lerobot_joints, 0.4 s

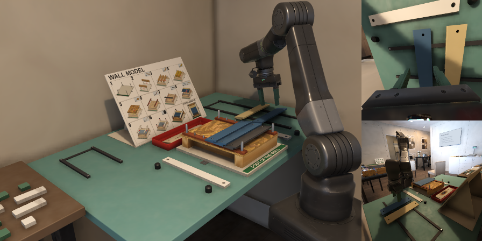R joints 19 42 67 -6 81 58, 545 -260 62, -19 -4 -98, 95 24 -19, 61. Torso joints 298. Base. Camera -444 788 534, 80 -48 -36, -53 -85 -5
{"j1.pos": 19.0, "j2.pos": 42.1, "j3.pos": 66.8, "j4.pos": -6.0, "j5.pos": 80.6, "j6.pos": 58.4, "grip.pos": 55, "t1.pos": 298.3, "forward.pos": 0.0, "left.pos": 0.0, "turn_left.pos": 0.0}

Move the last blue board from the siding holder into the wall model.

{"j1.pos": 19.3, "j2.pos": 43.1, "j3.pos": 67.0, "j4.pos": -6.3, "j5.pos": 79.2, "j6.pos": 58.3, "grip.pos": 55, "t1.pos": 298.4, "forward.pos": 0.0, "left.pos": 0.1, "turn_left.pos": 0.0}
